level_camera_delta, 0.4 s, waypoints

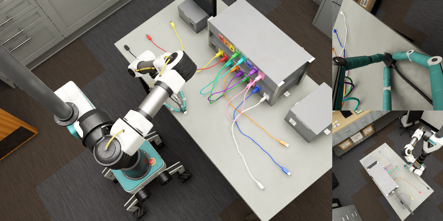R -141 1412 573, 50 59 -63, -36 81 46, 21, tips 0 -15 199, 16 8 199, -16 8 199. Base. Camera 1428, -14 92 37, 99 15 0

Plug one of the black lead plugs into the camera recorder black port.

R500501500500500500489t500520491i472485488m529484488 B500500500
